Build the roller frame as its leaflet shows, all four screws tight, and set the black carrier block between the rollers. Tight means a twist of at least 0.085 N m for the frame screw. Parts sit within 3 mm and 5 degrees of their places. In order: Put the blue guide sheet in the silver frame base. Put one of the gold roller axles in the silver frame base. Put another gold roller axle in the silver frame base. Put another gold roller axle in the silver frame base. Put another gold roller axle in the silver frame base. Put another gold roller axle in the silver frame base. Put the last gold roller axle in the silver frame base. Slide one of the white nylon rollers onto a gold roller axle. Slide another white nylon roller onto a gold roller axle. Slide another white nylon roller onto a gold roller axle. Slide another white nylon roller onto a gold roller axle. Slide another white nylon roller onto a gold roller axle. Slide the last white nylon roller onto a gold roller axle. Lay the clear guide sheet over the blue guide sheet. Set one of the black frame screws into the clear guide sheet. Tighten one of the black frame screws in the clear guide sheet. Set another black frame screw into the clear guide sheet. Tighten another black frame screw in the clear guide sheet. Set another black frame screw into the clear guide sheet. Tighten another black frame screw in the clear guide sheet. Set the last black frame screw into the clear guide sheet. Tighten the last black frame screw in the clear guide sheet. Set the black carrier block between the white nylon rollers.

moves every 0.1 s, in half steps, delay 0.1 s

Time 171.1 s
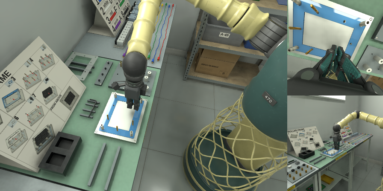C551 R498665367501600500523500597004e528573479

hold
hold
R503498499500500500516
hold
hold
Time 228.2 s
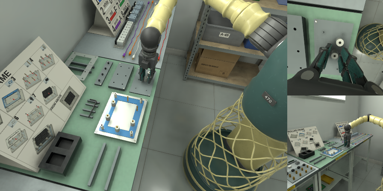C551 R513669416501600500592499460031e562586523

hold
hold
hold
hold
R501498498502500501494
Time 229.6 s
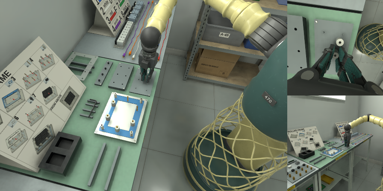C551 R513668416501600500592499460014e562586523

R500422491500498500500
R495442472500484500500
R489474450500470500500
R486494437502466501500
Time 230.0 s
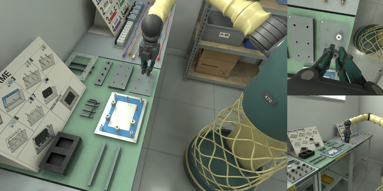C551 R513654412501600499595499468014e560579520

R486498433500464500500
R486500431500462500500
R485500430498462499500e449478441
R485500430498462499500e453484443
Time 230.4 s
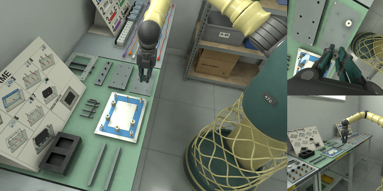C551 R509653397501600501600499496014e548572506

R484500432499462502500e456484441
R486500431499462502500
R486498431497462501500
R486500431498462499500
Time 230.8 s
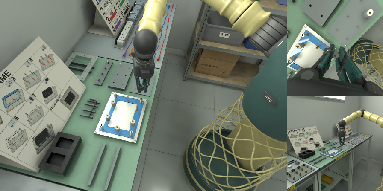C551 R506653384501600501598499522014e540569496

R485498435500464500500
R489500445500470500500
R493502460499474502500
R495510476497486501500
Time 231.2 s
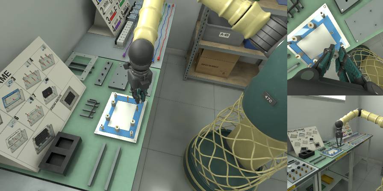C551 R503654370501600501588498547014e532566482

R498518488
R500514496500500500500
hold
R501498498
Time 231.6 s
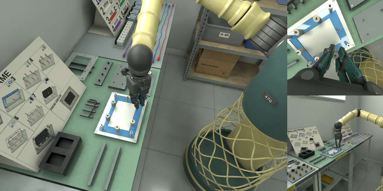C551 R502657366501600500585499553014e530567479

hold
hold
R503504499
R503508499
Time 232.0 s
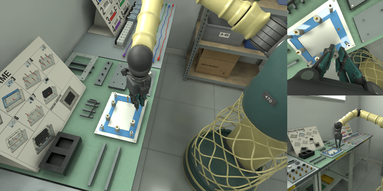C551 R502656366501600500585499553014e530567479

R503510499
R501510498
R500510500
R500510500
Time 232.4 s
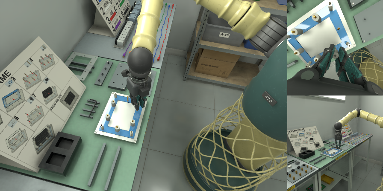C551 R502659366501600500585499553014e530567478

R503510499
R503510499
R500510500
R500510500
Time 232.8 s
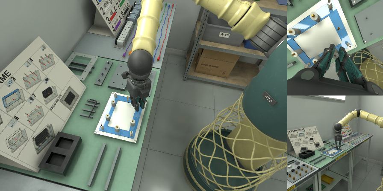C551 R502661366501600500585499553014e529568478

R501510498
R501510498
R501510498
R500508500
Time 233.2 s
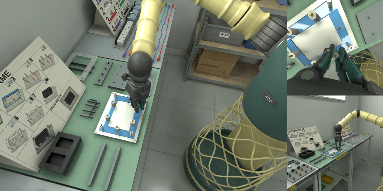C551 R502663366501600500585499553014e529569478

R500508500
R500510500
R501510498
R501508498
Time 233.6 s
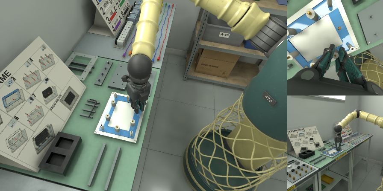C551 R502666366501600500585499553014e529570477

hold
hold
R502500501
hold
